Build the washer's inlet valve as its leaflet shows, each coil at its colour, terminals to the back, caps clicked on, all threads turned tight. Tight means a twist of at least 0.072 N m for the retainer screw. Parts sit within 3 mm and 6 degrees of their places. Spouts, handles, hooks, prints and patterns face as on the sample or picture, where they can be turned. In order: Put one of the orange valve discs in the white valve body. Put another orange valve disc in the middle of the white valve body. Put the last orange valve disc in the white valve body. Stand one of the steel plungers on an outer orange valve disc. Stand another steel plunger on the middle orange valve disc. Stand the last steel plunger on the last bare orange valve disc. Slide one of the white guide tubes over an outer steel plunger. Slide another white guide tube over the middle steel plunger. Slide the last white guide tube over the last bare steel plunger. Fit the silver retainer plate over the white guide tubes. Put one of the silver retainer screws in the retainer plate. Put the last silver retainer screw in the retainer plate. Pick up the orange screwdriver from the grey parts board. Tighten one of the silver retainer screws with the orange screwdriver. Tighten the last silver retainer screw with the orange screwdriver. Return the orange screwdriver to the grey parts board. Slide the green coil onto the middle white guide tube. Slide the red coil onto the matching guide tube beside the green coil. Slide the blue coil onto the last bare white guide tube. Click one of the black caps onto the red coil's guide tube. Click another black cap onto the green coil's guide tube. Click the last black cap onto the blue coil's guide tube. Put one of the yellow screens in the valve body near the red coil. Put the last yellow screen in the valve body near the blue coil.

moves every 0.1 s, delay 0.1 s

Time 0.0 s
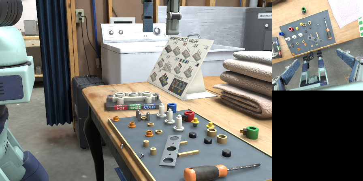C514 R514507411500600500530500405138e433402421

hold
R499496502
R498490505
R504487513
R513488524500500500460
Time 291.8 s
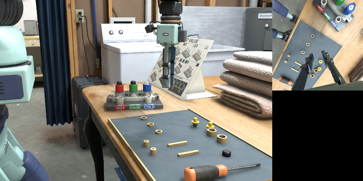C514 R529548467499600501540500592036e479430413

R525501452499500500500e502507473
R524500452
R525500452
R525501453
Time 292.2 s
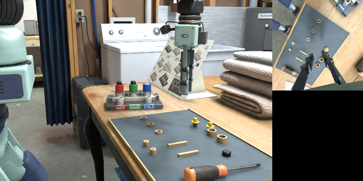C514 R541548446498600501540500592036e480433401

R525503453
R525506453
R524512454
R523518457
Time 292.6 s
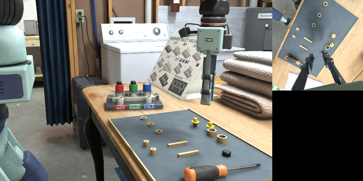C514 R552551426498600501540500592036e482440393

R519526463
R515532471
R509535482
R505535491
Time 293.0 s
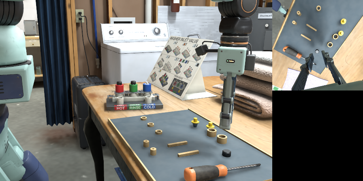C514 R558564413498600501540500592036e487451388

R502526497
R501515500
R500507500
hold
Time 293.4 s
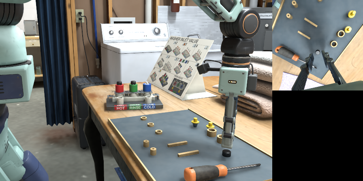C514 R559572412499600500540500592036e489456388

R500501500
hold
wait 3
R500503501
R500508501
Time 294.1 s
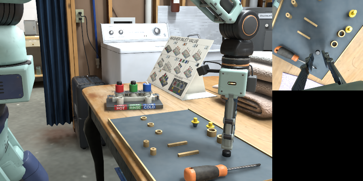C514 R559573412499600500540500592036e489456388

R500512500
R500514500
R500511500501500499500
R500507500
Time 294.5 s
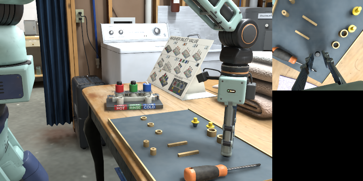C514 R559578412499600501540500592036e490459388

R500503500
hold
R500500500499500500478
hold
